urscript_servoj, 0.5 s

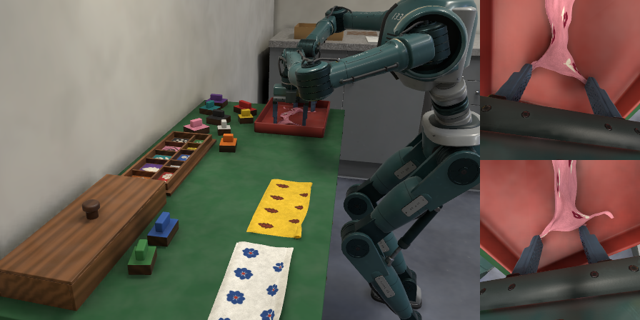R joints 88 35 -103 113 -97 77 5, 388 -109 19, 0 1 -100, 96 -27 0, 57. L joints 73 30 -85 106 75 -90 -8, 413 78 19, 1 -1 -100, -99 -12 -1, 82. Torso joints 312. Base. Camera 217 1477 490, 23 -89 -40, -97 -25 0
servoj([1.5383, 0.6173, -1.8037, 1.9746, -1.6926, 1.3454, 0.0793]) # right
rq_move(123) # right
servoj([1.2705, 0.5156, -1.4755, 1.8420, 1.3030, -1.5789, -0.1375]) # left
rq_move(64) # left
set_torso([0.312])
set_base([0.000, 0.000, 0.0000])

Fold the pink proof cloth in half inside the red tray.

servoj([1.4859, 0.5994, -1.8343, 1.9333, -1.7434, 1.3060, 0.0725]) # right
servoj([1.2542, 0.5106, -1.4890, 1.8185, 1.2967, -1.5646, -0.1550]) # left
set_torso([0.310])
set_base([0.000, 0.000, 0.0002])
